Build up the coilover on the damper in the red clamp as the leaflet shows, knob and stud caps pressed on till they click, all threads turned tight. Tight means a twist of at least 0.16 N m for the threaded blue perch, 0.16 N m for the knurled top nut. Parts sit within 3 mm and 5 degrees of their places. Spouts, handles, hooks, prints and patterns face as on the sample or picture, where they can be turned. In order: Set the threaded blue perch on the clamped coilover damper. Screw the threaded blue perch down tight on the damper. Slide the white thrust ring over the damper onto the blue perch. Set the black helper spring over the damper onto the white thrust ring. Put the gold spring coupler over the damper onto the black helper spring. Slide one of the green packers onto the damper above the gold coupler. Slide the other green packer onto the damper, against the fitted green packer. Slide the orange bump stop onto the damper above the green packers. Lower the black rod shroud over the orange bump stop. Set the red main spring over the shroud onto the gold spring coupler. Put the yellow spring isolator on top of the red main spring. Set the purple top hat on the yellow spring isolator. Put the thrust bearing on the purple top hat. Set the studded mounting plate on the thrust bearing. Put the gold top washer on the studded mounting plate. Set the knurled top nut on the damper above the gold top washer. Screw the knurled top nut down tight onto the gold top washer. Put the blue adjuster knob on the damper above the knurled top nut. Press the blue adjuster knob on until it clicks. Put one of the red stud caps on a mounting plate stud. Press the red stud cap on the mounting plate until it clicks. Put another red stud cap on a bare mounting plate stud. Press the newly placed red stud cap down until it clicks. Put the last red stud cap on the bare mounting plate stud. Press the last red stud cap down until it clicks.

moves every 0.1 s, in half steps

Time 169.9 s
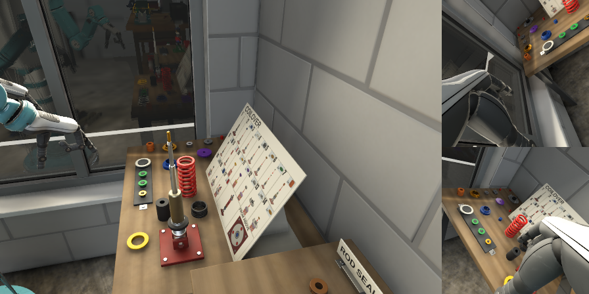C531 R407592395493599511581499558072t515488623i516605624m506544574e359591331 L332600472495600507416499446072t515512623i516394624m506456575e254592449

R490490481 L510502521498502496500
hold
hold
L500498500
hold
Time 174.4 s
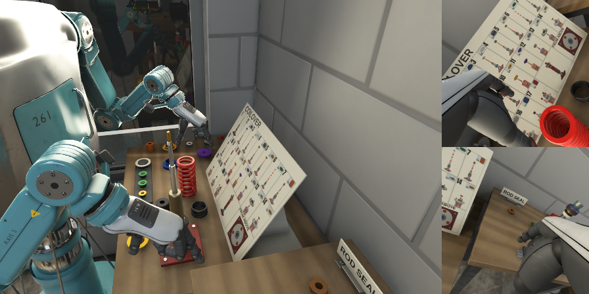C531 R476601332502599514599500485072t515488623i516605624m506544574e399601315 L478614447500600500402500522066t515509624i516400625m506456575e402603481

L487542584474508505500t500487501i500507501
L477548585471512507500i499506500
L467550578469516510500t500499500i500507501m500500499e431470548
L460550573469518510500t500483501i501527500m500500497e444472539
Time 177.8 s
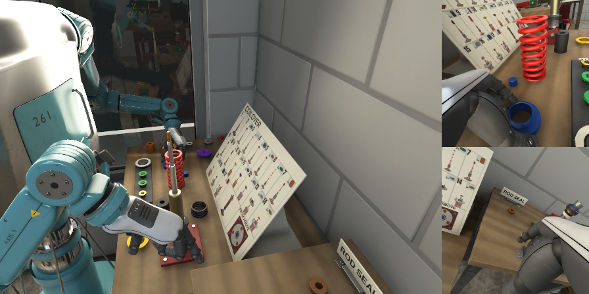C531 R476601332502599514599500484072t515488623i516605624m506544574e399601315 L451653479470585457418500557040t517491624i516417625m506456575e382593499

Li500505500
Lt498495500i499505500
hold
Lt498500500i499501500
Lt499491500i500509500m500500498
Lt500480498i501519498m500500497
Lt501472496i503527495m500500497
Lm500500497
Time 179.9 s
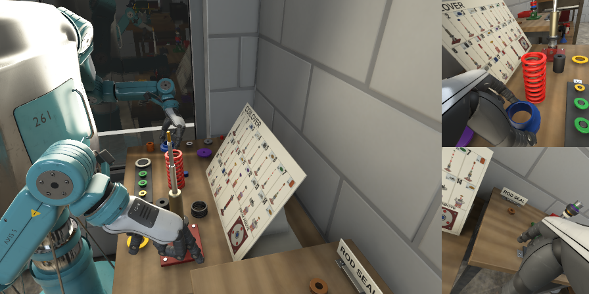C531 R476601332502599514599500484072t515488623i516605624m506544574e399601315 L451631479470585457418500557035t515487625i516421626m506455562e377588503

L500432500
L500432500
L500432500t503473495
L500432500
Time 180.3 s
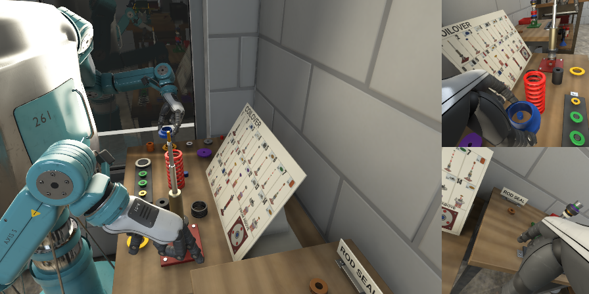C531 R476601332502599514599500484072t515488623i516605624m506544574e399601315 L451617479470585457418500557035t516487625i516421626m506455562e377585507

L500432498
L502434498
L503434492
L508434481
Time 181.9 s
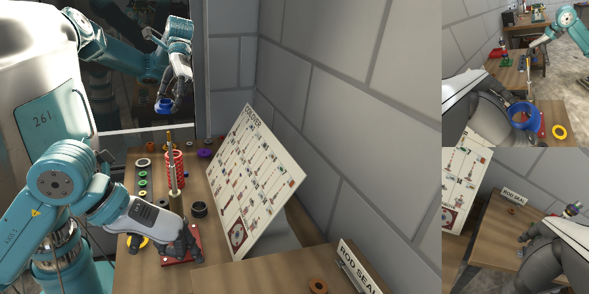C531 R476601332502599513599500484072t515488623i516605624m506544574e399601315 L464570423458585468438500579035t518488625i514421625m506455562e434572509

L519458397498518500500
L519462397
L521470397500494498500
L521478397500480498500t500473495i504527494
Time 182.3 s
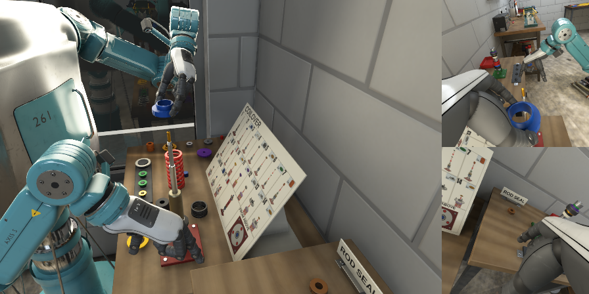C531 R476601332502599513599500484072t515488623i516605624m506544574e399601315 L468563404457585470442499581035t518488625i514421625m506455562e453570489

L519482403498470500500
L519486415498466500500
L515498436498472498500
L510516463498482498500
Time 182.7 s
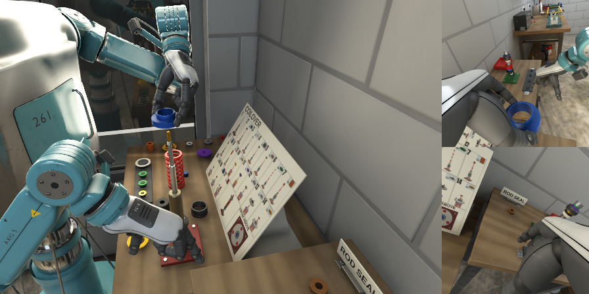C531 R476601332502599514599500484072t515488623i516605624m506544574e399601315 L472561385465585461425500567035t517488625i514421625m506455562e460568475

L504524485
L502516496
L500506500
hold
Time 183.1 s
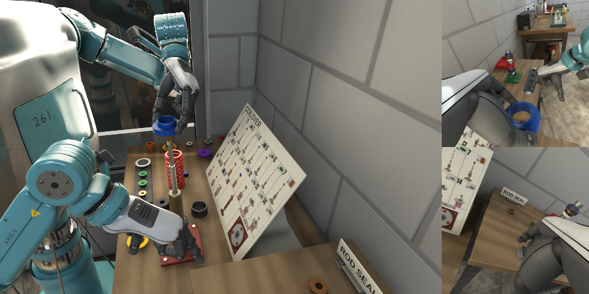C531 R476601332502599514599500484072t515488623i516605624m506544574e399601315 L472564383466585460424500565035t517488625i514421625m506455562e459570475

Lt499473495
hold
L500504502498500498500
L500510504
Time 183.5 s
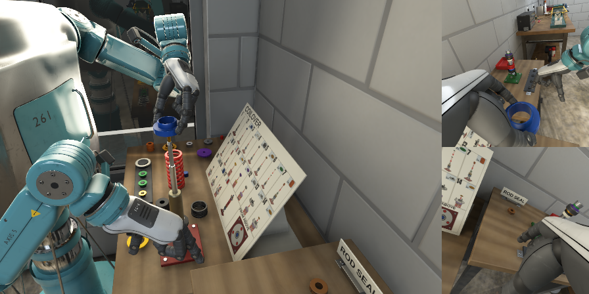C531 R476601332502599514599500484072t515488623i516605624m506544574e399601315 L472565384466585459424501565035t515487625i514421625m506455562e458570475

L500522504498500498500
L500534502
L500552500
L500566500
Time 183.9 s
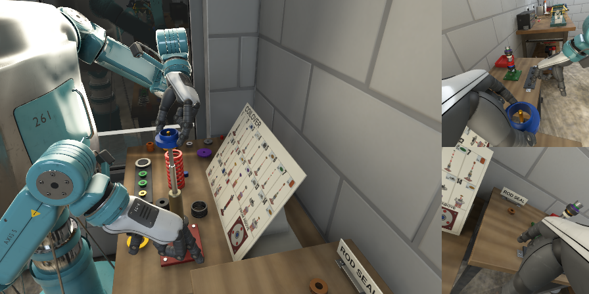C531 R476601332502599514599500484072t515488623i516605624m506544574e399601315 L472573384467585458424502565035t515487625i514421625m506455562e455575478

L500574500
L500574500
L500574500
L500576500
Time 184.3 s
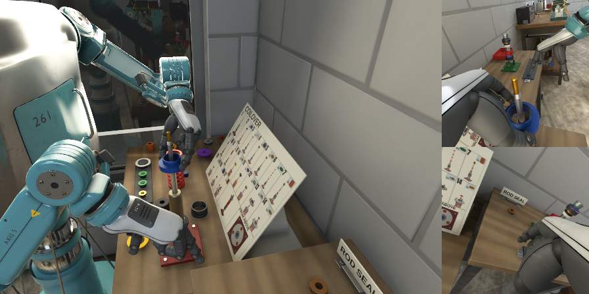C531 R476601332502599514599500484072t515488623i516605624m506544574e399601315 L472589384467585458424502565035t514487625i514421625m506455562e447582481

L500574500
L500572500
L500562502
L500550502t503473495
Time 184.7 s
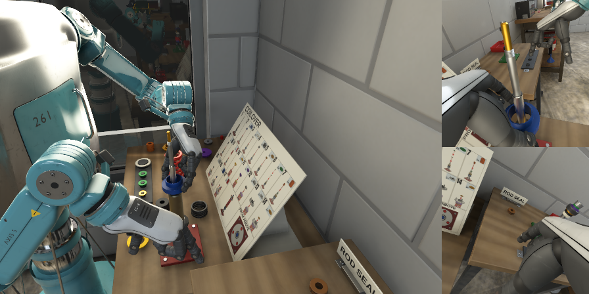C531 R476601332502599514599500484072t515488623i516605624m506544574e399601315 L472602384466585458424502565035t514487625i514421625m506455562e441587483

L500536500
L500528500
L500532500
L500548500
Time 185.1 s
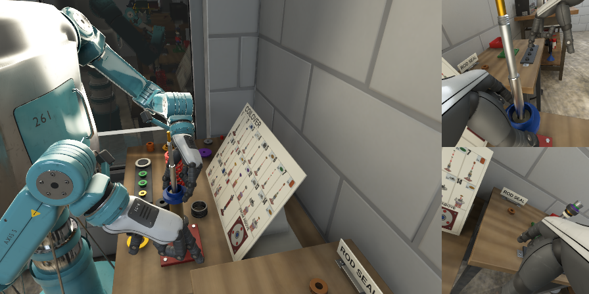C531 R476601332502599514599500484072t515488623i516605624m506544574e399601315 L472610384467585458424502565035t515487625i514421625m506455562e438589483

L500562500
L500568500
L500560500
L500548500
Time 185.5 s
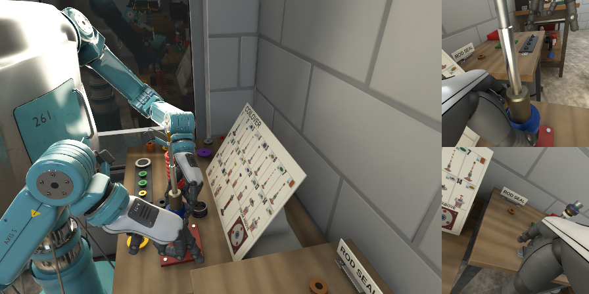C531 R476601332502599514599500484072t515488623i516605624m506544574e399601315 L472624384467585458424502565035t516487625i514421625m506455562e434592483

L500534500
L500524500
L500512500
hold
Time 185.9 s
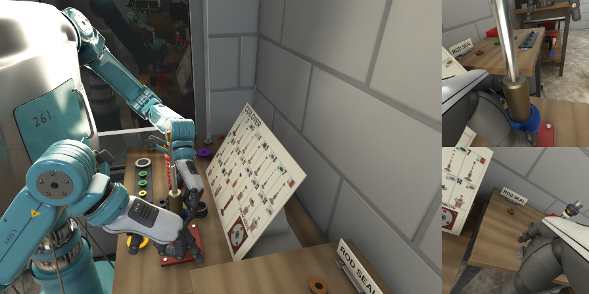C531 R476601332502599514599500484072t515488623i516605624m506544574e399601315 L472628384466585458424502565035t516487625i514421625m506455562e432593482

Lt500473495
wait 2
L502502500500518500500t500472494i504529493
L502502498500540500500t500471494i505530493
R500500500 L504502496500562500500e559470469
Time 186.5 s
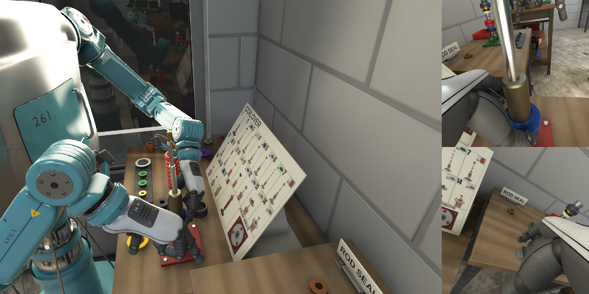C531 R476601332502599514599500484072t515488623i516605624m506544574e399601315 L472628384459585466438502578034t516487625i516420626m506455562e437590481

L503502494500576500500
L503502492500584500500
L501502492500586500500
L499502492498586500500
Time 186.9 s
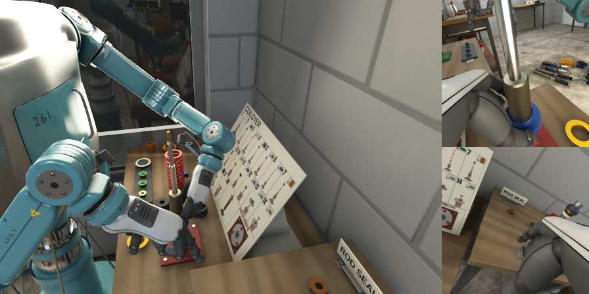C531 R476601332502599513599500484072t515488623i516605624m506544574e399601315 L473629383446584495493501600034t516487625i517420626m506455562e451583465

L499502492498584500500t500478496i501523495
L497500494498572498500t500492499i500508499
L498500496498554498500t500501500i500499500
L498500498500530500500i501499500
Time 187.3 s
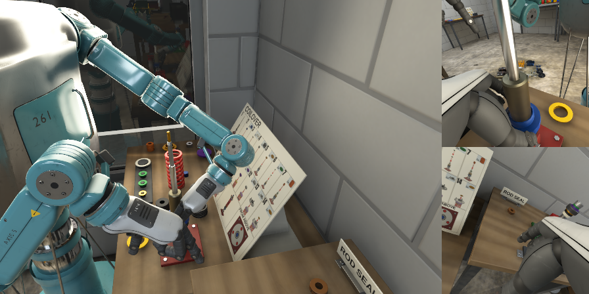C531 R476601332502599514599500484072t515488623i516605624m506544574e399601315 L472628383450584519539502592037t516489624i516418626m506455562e458572441

L500502500500506500500t500502500i501499500
L502506504502478498500t500502500i501498500
L503510506504454498500t500505500i500495500m500501502e492538593
L501506510504432498500i499494500m500501506
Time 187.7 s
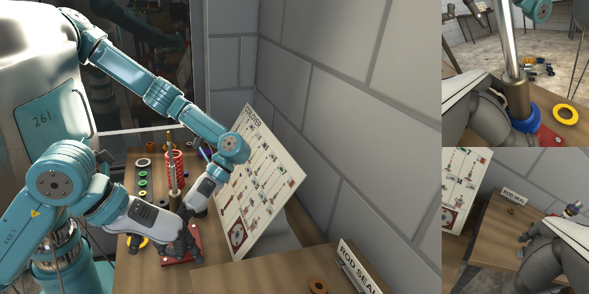C531 R476601332502599514599500485072t515488623i516605624m506544574e399602315 L473630383448585510519500598042t516492625i517415626m506456563e457575448

L499502510502414500500t499503500i498497500m500500507
L499500510500404500500m500500506
L497500510498402500500t499500500m500500506
L495500509498404500500
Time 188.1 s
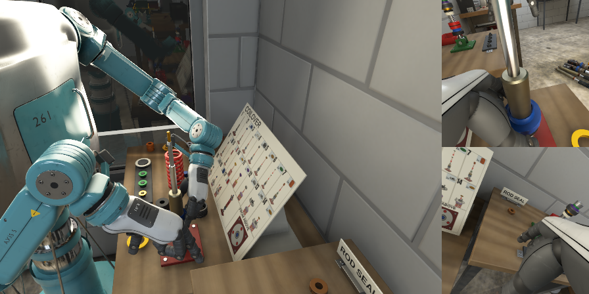C531 R476601332502599514599500485072t515488623i516605624m506544574e399602315 L473630384453585476453499588045t515494624i515413626m506456572e447584475

L491498505498408500500m500500503
L490496503498410500500e411550532
L492498501498410500500e393566496
L494498503498416500500
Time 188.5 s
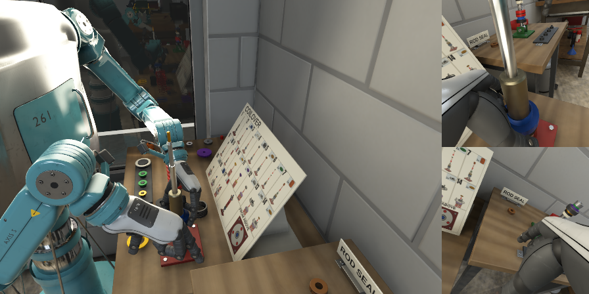C531 R476601332502599514599500484072t515488623i516605624m506544574e399601315 L472630384477585452409499542045t515494624i515413626m506456574e429594483

L496500502500430498500
L498500502502452500500t500496500i500504500
L500502500502476500500
Lt500496500i500504500
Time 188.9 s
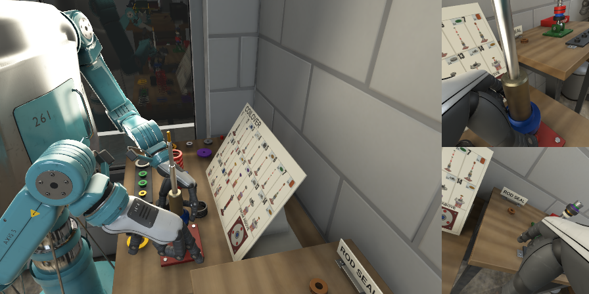C531 R476601332502599514599500484072t515488623i516605624m506544574e399601315 L472629384493585447401500514040t515491624i515416626m506456574e415602476

Lt500496500i500504500
Li500504500
Lt500501500i500500499
Lt501491499i501510499m500500499
Lt502480497i502520497m500500497
Lt502471495i503529495
Lm500500497
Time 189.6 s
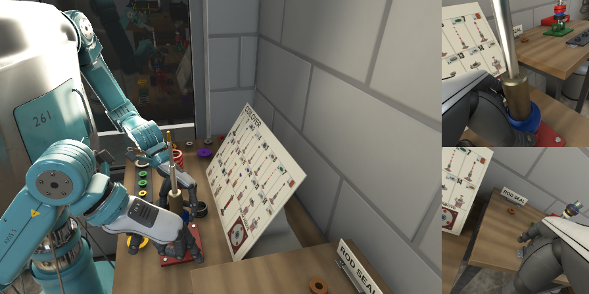C531 R476601332502599514599500484072t515488623i516605624m506544574e399601315 L472630384493585448401500514035t515487624i516420625m506456571e415602476

L500500498500512500500t502470494i502530493m500500497
L502500498500534500500m500500497
L504500498500556500500i503530493m500500497
L506502497500574502500
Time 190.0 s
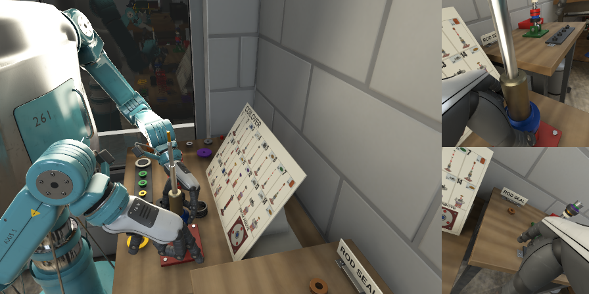C531 R476601333502599514599500484072t515488623i516605624m506544574e399601315 L472630384478585452409500542034t515487624i514420625m506456567e423598481

L506502497500582502500m500500497
L506502495500584502500
L506502495500586502500m500500497e584450462
L505502493500592502500
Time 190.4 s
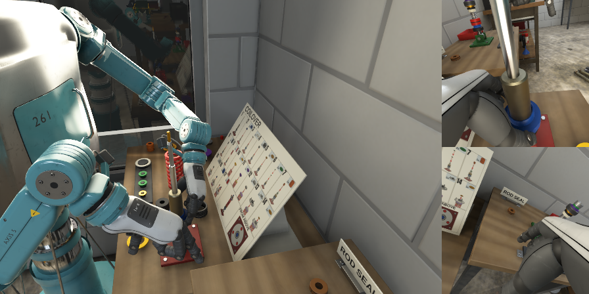C531 R476601332502599514599500484072t515488623i516605624m506544574e399601315 L473630384454585475451500587034t516487624i515420625m506456564e445584481

L503502492500596502500
L501500490500598502500
L499502490500596500500t500474495i502526494m500499499
L497500492500584500500t500489499i501511499
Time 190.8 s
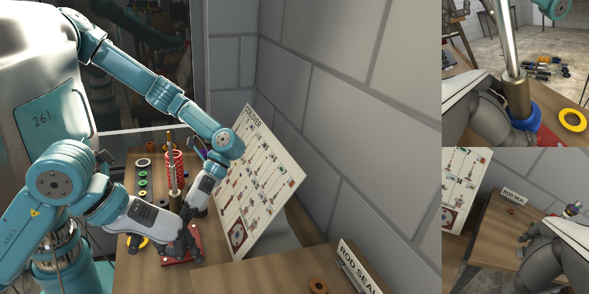C531 R476601332502599513599500484072t515488623i516605624m506544574e399601315 L473630383448585508517501599035t516487624i515420625m506455563e457577456

L495500494500566500500t500501500i500499500m500500501
L498500498502540500500m500501501
L498500500t500502500i500499500
L498500502502488500500t500502500i501499500e503506530
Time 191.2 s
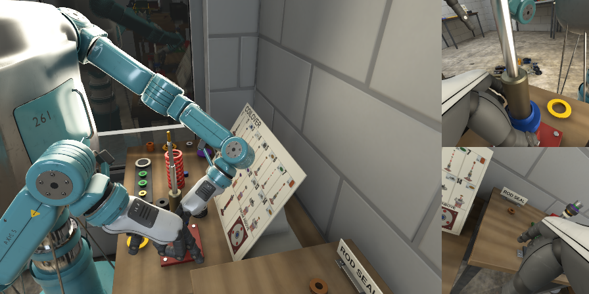C531 R476601332502599514599500484072t515488623i516605624m506544574e399601315 L473630383451585520539500592038t516489625i515417625m506456564e459570439

L500502504500462500500t500505500i501497500
L501502508500436500500t500506500i500494500m500501505
L499500510500416502500t499504500i499494500m500501507
L497498510500404500500i499498500m500501507
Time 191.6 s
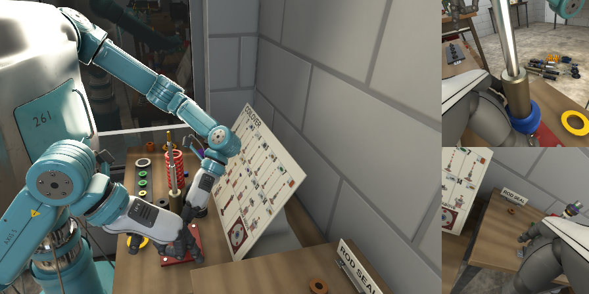C531 R476601332502599514599500485072t515488623i516605624m506544574e399601315 L473630384447585500499499600045t516494625i516411625m506457568e456577461

L497500508500400500500t499500500i499501500m500499505
L495500509498406500500i500502500m500499503
L493498507496414500500m500499502
L490498503496416500500
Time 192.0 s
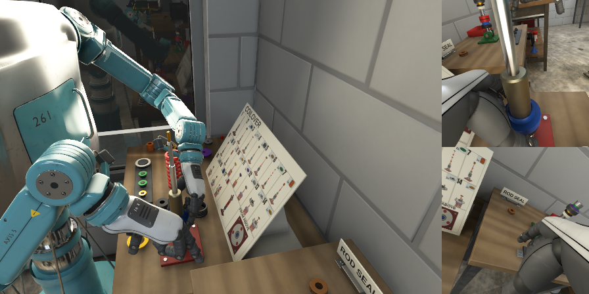C531 R476601332502599514599500485072t515488623i516605624m506544574e399601315 L472630384462585464431500572045t515494625i515412625m506456573e445583483

L490498501498418500500m500500501
L492498501498418500500
L496498500500426500500
L498500502500438500500t500499500i500502500
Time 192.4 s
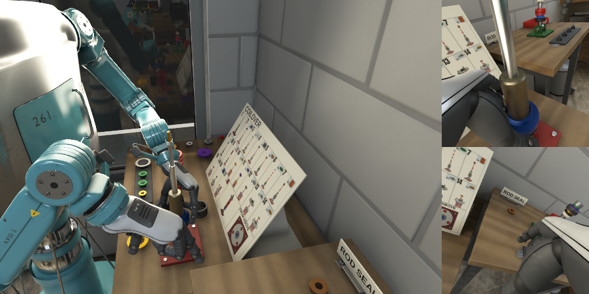C531 R476601332502599514599500484072t515488623i516605624m506544574e399601315 L471629384486585448403500526045t515494625i515413625m506456574e426596483

L500502502502462500500t500496500i500505500
L500502502502484500500
Lt500496500i500505500
Lt500497500i500505500
L500502498t500497500i500505500
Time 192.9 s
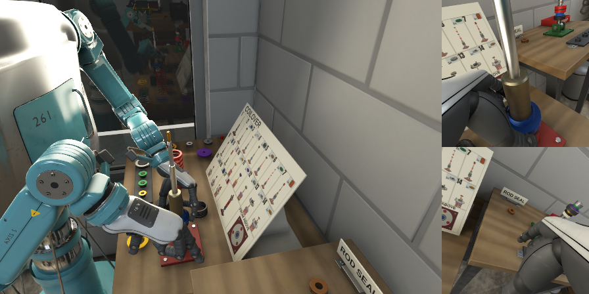C531 R476601332502599514599500484072t515488623i516605624m506544574e399601315 L472630385493585448401500514039t515490625i515418625m506456574e420600479

hold
Lt501486499i501514499m500500498
Lt502475496i503525495m500500497
Lt502471495i503528494m500500497
L500500500500502500500t502470494i503530493m500500497
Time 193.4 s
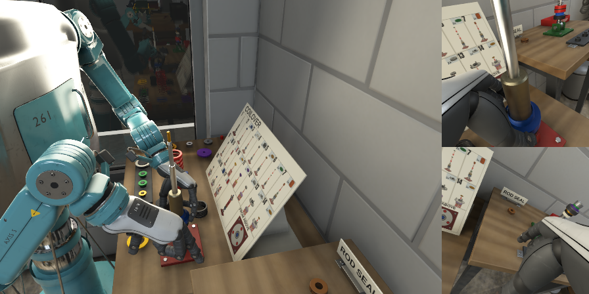C531 R476601332502599514599500484072t515488623i516605624m506544574e399601315 L472630384492585448401500514035t515488624i515420625m506456571e420600479

L502500498500520500500m500500497
L504502498500542500500m500500497
L504502498500562500500i504530493m500500497
L504502496500574502500
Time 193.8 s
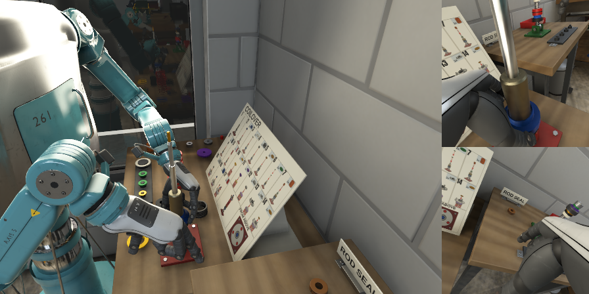C531 R476601333502599514599500484072t515488623i516605624m506544574e399601315 L472630384482585450406500534034t515487624i514420625m506456568e430593484

L506502495500578502500m500500497
L506502495500578502500
L506504495500580502500m500500497
L505504493500586502500
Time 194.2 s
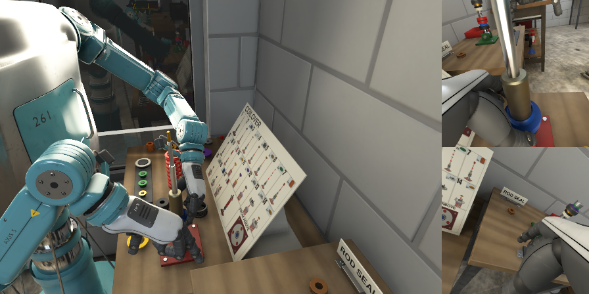C531 R476601332502599514599500484072t515488623i516605624m506544574e399601315 L473630384456585471445499583035t515488624i515420625m506456565e449579482

L503502492500594500500
L501502490500598500500m500499499
L499502490500596502500
L497502492500584502500
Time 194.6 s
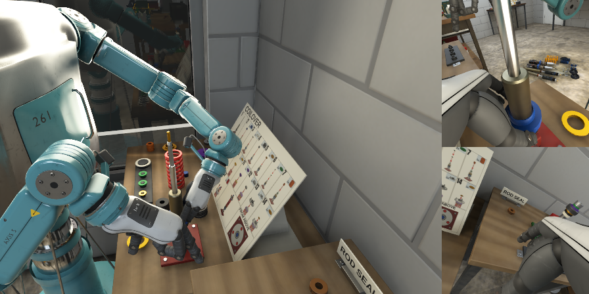C531 R476601332502599513599500484072t515488623i516605624m506544574e399601315 L473630383447585505509500600035t516487624i516420625m506455563e459574457

L495500494500566500500
L496500498502540500500
L496500500502518500500
hold
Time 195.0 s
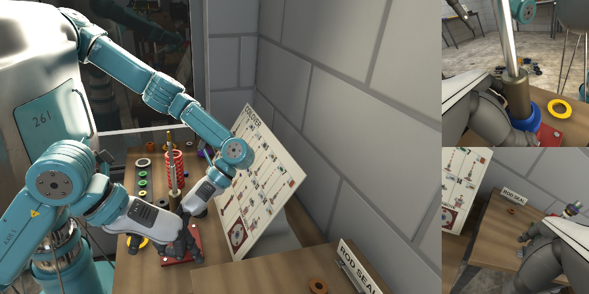C531 R476601332502599514599500484072t515488623i516605624m506544574e399601315 L473630383451585521539500592035t516487624i515420625m506455563e459569439

hold
Lt501475496i503526495
Lt500490499i501511499
Lt500501500i499500500
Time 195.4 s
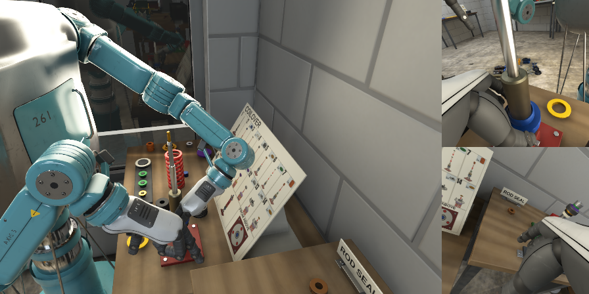C531 R476601332502599514599500484072t515488623i516605624m506544574e399601315 L473630383452585521540500592036t515487624i515419626m506455563e459568439

Li499499500
Lt500502500i500499500
Lt501502500i501499500
Lt501505500i501497500m500500501
Lt500506500i500495500m500501505
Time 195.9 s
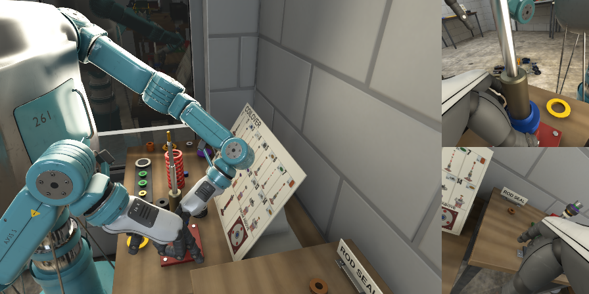C531 R476601332502599514599500484072t515488623i516605624m506544574e399601315 L472630383452585521540500591041t515491624i515416626m506455563e459569439

L500500500t500504500m500502507
Lt500501500i500499500m500501507
L500500500500498500500m500500506
L500500500500486500500
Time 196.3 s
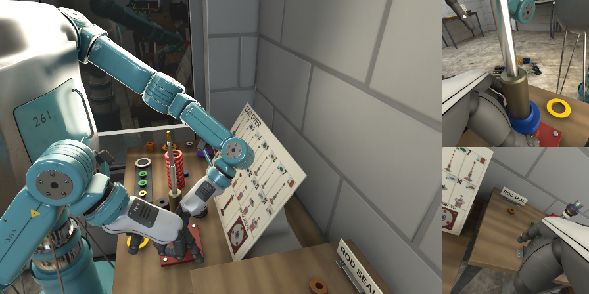C531 R476601332502599514599500484072t515488623i516605624m506544574e399601315 L472630383452585521540500592045t515494624i515412626m506457571e459569439

L502498502500468500500m500500503e506516568
L503498506500448500500
L501500508500432500500m500500501
L499500508498424500500
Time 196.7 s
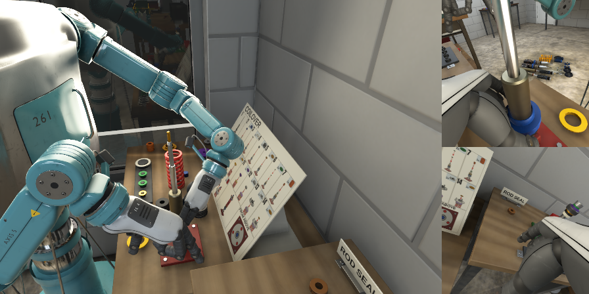C531 R476601332502599514599500485072t515488623i516605624m506544574e399601315 L473630383448585501500499600045t515494624i515413626m506457574e459574459

L499500508498424500500
L497498506498434500500e472510590
L496498504498448502500t500499500i500501500
L498500502498468502500t500496500i500504500
